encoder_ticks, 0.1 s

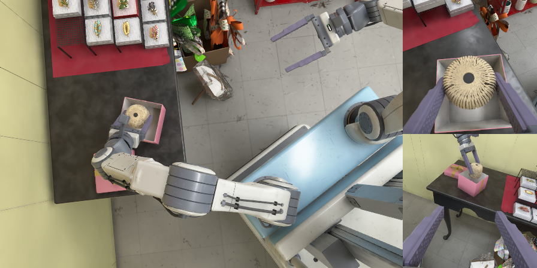R joints 22 5 138 68 75 36, 584 -75 283, 23 87 -43, 97 -23 5, 80. L joints 40 36 103 52 53 55, 720 352 128, 41 -47 -78, -75 -66 0, 69. Torso joints 591. Camera 468 284 1126, 9 -6 -99, -60 -80 -1
2302,2101,3614,2822,2896,2453,80,2500,2463,3217,2636,2652,2675,69,591

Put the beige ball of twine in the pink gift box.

2302,2101,3613,2822,2896,2453,80,2501,2519,3226,2678,2614,2608,59,591
